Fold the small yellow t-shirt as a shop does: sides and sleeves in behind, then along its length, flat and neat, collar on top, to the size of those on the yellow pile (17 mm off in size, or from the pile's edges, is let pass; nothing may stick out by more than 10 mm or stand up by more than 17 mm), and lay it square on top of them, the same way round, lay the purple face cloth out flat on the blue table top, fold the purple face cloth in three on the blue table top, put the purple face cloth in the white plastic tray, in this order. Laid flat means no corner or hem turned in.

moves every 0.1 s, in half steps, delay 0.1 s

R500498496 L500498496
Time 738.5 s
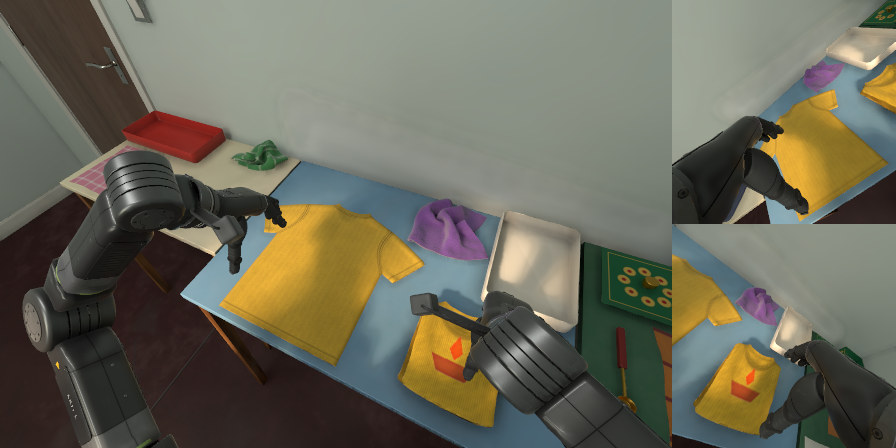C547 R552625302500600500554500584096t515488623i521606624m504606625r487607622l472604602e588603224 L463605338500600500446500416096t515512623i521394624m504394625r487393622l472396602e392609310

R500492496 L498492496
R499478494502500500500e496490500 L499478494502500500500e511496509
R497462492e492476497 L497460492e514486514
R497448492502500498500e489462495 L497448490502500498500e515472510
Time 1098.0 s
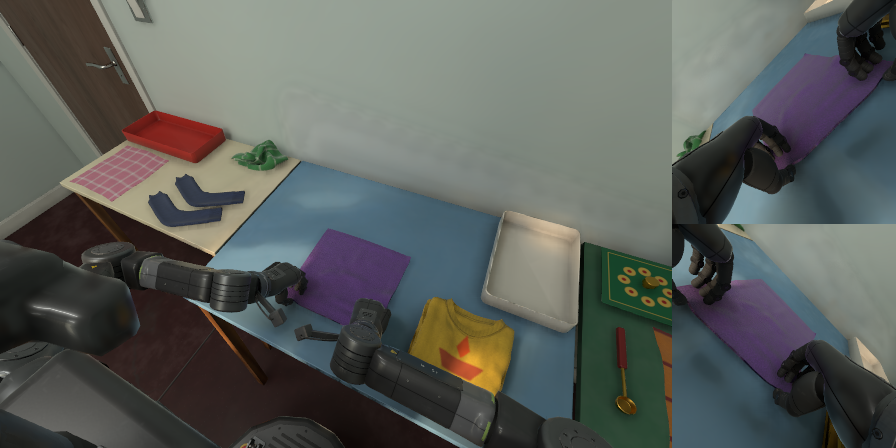C547 R508676330504599509527490596017t514532624i521564625m504564625r488560622l473561609e568628260 L467676352505600509437510423020t515469623i521435625m504433625r487437621l472435610e373638351

hold
Rt501499500i500499500 Lm500501500l500501500
R502506500500500498500t501505499i500496500m500498500 L500504502502500500500t500494499i500503499m500503499
R502506502502500498500t502513496i500493498m500496499 L502506502502500498500t501487497i500507498m500504499
Rt503519494i500490497m500494498r500499500 L502506502502500498500t502483495i499509498m500505499
R502504502502500500500i500491497m500495498r500498500l500499500 L502504502502500498500t501487495i499508498m500505499r500502500l500502500
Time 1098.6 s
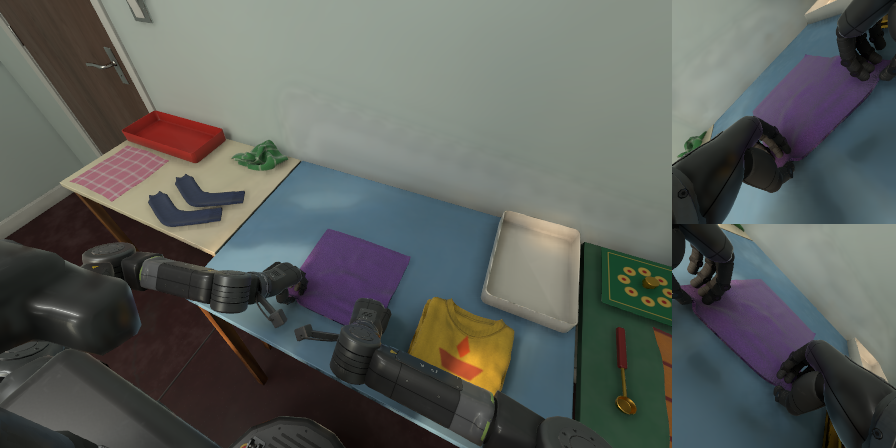C547 R509676330505599510527489596003t516542621i521559624m504561624r488559622l472561609e568628260 L467676353506599510437511423006t516459621i521440624m504436624r487438621l472436610e373638351

R502504502502500498500m500496499 L502502502t501491496i500507498m500504499
R502504502502500498500t501508497m500497500l500498500 L500504502502500498500m500504499r500503500l500503500
R502504502502500498500t501509497i500493498r500499500 L502504504t501493498m500503500
R502506504502500500500m500498500r500498500l500498500 L502506504502500498500i499507498r500502500
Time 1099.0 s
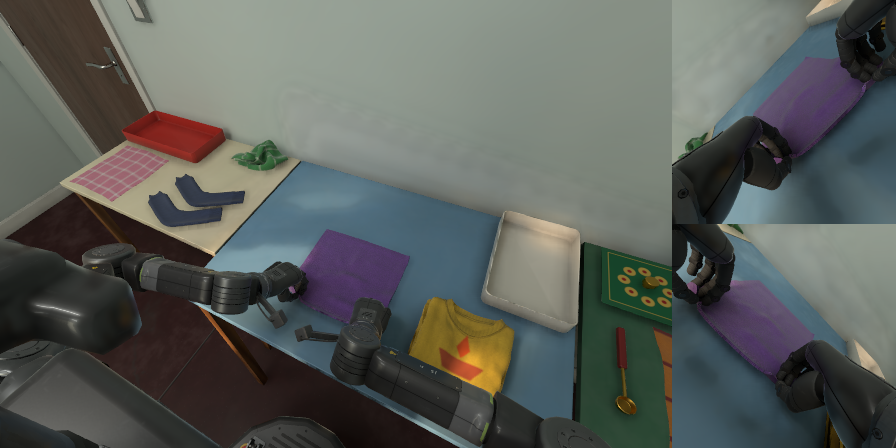C547 R509676331506599512527487595000t517544621i521558624m504557624r488558622l472559609e567629260 L468676353507599511437513423001t516456620i521441624m504440623r487441621l472439610e373639351

R502506504502500500500t500510496i499492498m500497499 Lt501493498m500502500l500501500
R502506504502500500500i499491498r500498500l500498500 L502506504502498500500t501492497i499508498m500502500r500502500l500502500
R504506502502500498500 L502506504502498500500m500503500
R504506502502502498500t501511496i500491497m500497500r500498500 L502506504502500498500t501491497i500508498
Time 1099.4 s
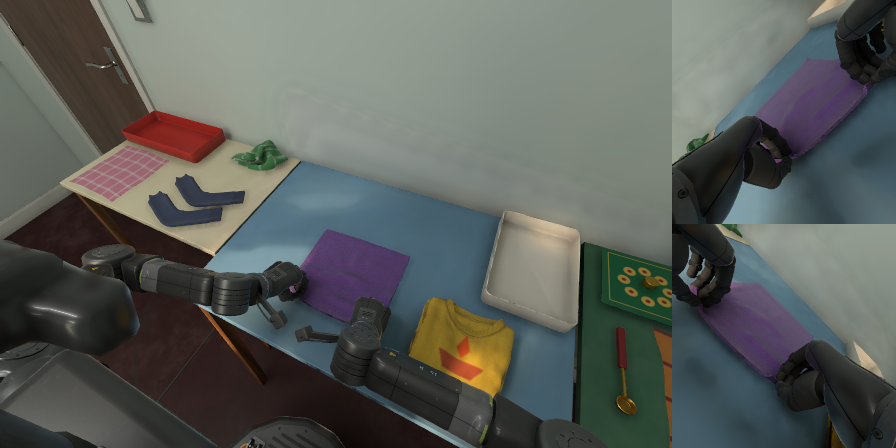C547 R509676332506599515527484595000t516544621i520557625m504556623r488555622l472557609e567629260 L468676354508599513438515423000t516456620i520441624m504442624r487443622l472441610e373639351

R504506504l500499500 L502506504502500498500i500509498r500501500l500501500
R504506504502500498500t501512496i500491497l500499500 L501506506i500509497m500503499r500501500l500502500
Rt501512495m501497499r500499500l500498500 L502506504502500500500t501489496i500510497r500502500
R502508502i499490497r500499500 L502506504
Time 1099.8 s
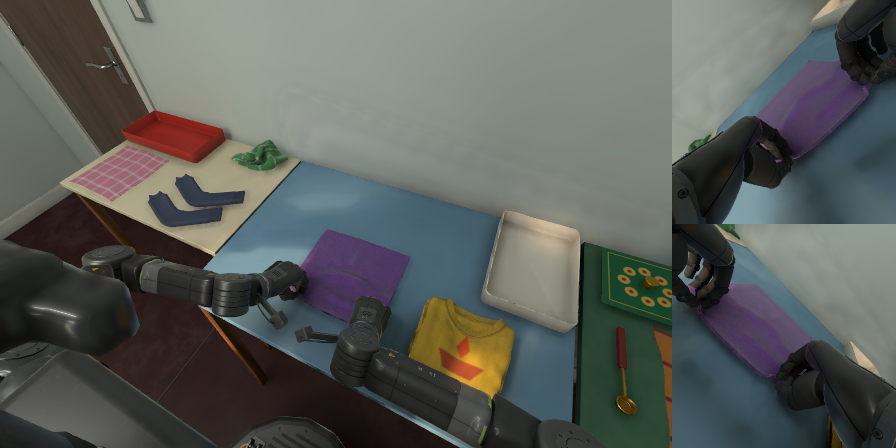C547 R509676333507598517527482595000t516544622i521558625m504555624r488554622l472556609e567630259 L469676355510598515438518424000t516456621i521442625m504442624r487444622l472443610e372639350

R502506502500500500500t501513495 Lm501503499
Rr500499500 Lm501504499r500501500l501501500
Ri500489496m500496499r500499500l500499500 Lr500501500
R502508500 L500508502t501488496
Rr500499500 Li499510496r500501500
Rt501514494i499488496 Lt501488495l500501500
L500506502t501488495i499511496m500505498r500501500
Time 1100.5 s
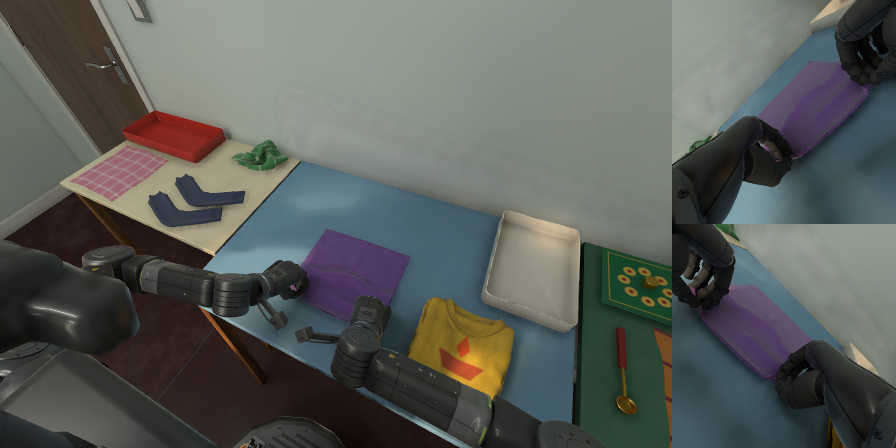C547 R509676333507598518527481595000t516544622i521557625m504554624r488552622l472554609e567630259 L469676355510598516438518424000t516455622i521442625m504442624r487446622l473444610e372639350

Rm500496498r500499500
Rl500499500
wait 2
R502498500494500501500 L498498500496498504500
R504488500488502503500 L498488498493498507500
R504480500486502502500 L498480500491500509500r500501500
